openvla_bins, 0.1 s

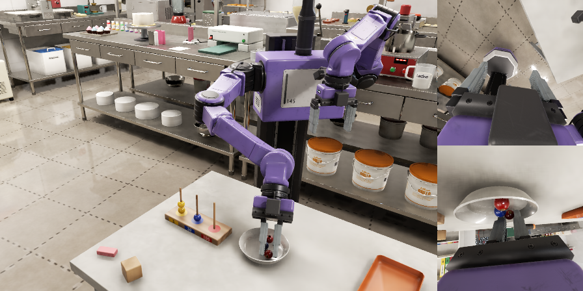R 116 245 818, -15 93 -32, 98 10 -18, 19. L 321 -53 1017, -1 90 43, -99 6 -13, 94. Camera 595, 1 -90 -43

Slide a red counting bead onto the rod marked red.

128 122 125 128 128 128 35 128 128 128 128 128 128 255
